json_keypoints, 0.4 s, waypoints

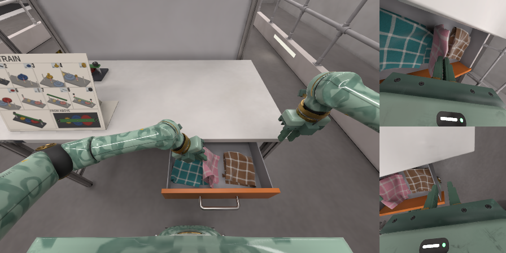R 424 -344 931, -1 -2 -100, -1 -100 2, 24. L 389 -52 837, 0 -61 -80, 1 -80 61, 4. Base. Head 0 52. Camera 149 0 1347, 62 0 -79, 0 -100 0
{"right": {"points": [425.3, -342.3, 1051.4, 424.6, -322.6, 931.1, 424.3, -366.1, 931.8]}, "left": {"points": [389.3, 20.8, 932.4, 389.6, -61.4, 844.1, 389.4, -42.6, 829.8]}, "base": [0.0, 0.0, 0.000], "head": [0.001, 0.906]}

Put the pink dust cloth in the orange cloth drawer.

{"right": {"points": [425.3, -342.4, 1051.4, 424.6, -322.7, 931.0, 424.3, -366.2, 931.8]}, "left": {"points": [391.8, 58.6, 920.3, 392.0, -22.0, 830.9, 391.8, -6.1, 818.7]}, "base": [0.0, -0.1, 0.000]}
